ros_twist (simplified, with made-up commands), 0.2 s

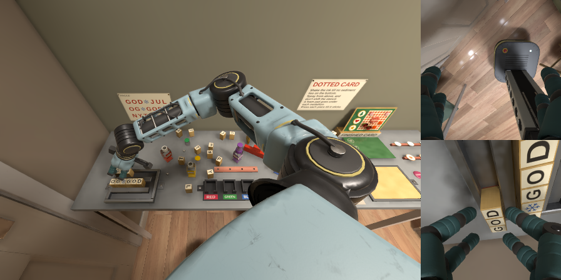R 561 -45 56, 40 26 -88, -52 85 2, 32, tips 19 -24 131, 19 24 131, -19 23 131, -19 -23 131. L 282 259 297, 0 0 -100, 0 -100 0, 112, tips 19 66 131, 19 -66 131, -19 -66 131, -19 66 131. Base. Head -46 50. Camera 107 -54 596, 45 -46 -77, -71 -70 0

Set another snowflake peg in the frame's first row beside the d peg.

right_twist: {linear: {x: -0.046, y: -0.045, z: 0.106}, angular: {x: -0.03, y: 0.04, z: -0.13}}
right_gripper: {position: 0.032}
right_thumb: {thumb_x: 0.000, thumb_y: 0.000, thumb_z: 0.000}
right_index: {index_x: 0.000, index_y: 0.000, index_z: 0.000}
right_middle: {middle_x: 0.000, middle_y: 0.000, middle_z: 0.000}
right_ring: {ring_x: 0.000, ring_y: 0.000, ring_z: 0.000}
left_twist: {linear: {x: 0.000, y: 0.000, z: 0.000}, angular: {x: 0.00, y: 0.00, z: 0.00}}
left_gripper: {position: 0.112}
left_thumb: {thumb_x: 0.000, thumb_y: 0.000, thumb_z: 0.000}
left_index: {index_x: 0.000, index_y: 0.000, index_z: 0.000}
left_middle: {middle_x: 0.000, middle_y: 0.000, middle_z: 0.000}
left_ring: {ring_x: 0.000, ring_y: 0.000, ring_z: 0.000}
cmd_vel: {linear: {x: 0.000, y: 0.000}, angular: {z: 0.00}}
head: {pan: 0.00, tilt: 0.00}
